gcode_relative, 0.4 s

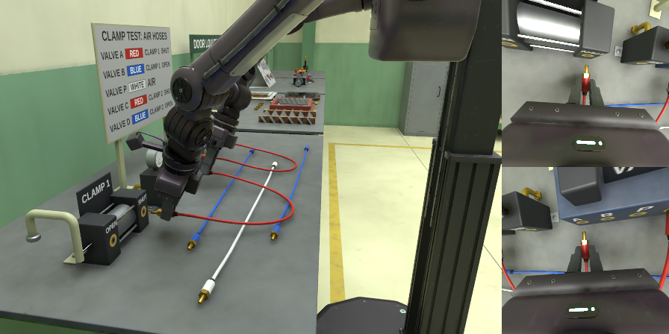R 537 89 48, 34 24 -91, 0 -97 -26, 14. L 537 345 48, 35 -24 -91, 0 -97 25, 14. Base. Camera 241 1004 382, 18 -93 -32, -98 -19 0

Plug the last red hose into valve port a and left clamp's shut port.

T1 G91 G1 X10.2 Y0.9 Z-0.2 A0.0 B-0.4 C0.3 S0.0
T2 G91 G1 X10.1 Y0.5 Z-0.7 A0.1 B-0.5 C-0.5 S0.0
